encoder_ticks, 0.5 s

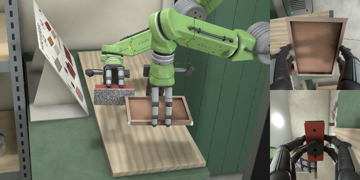R joints -5 24 10 37 122 -90 97, 593 92 158, 17 99 0, 0 0 -100, 39, tips 18 -27 146, 18 28 146, -18 28 146, -18 -27 145. L joints 0 -19 80 49 126 140 27, 490 202 167, 0 1 -100, 16 99 1, 126, tips 19 74 146, 18 -71 147, -18 -70 147, -18 74 146. Torso joints 827. Base. Camera 849 1221 870, -23 -82 -52, -97 24 6
1989,2325,2161,2468,3432,1020,3152,39,18,-27,146,18,28,146,-18,28,146,-18,-27,145,2052,1827,2957,2600,3479,3638,2353,126,19,74,146,18,-71,147,-18,-70,147,-18,74,146,827,0,0,2048

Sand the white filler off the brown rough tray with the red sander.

1975,2197,2233,2579,3409,1050,3194,24,18,7,130,18,-20,120,-18,-21,119,-18,19,120,2050,1821,2962,2602,3481,3639,2344,114,18,36,151,18,-7,145,-19,-7,145,-18,-2,141,827,0,0,2048
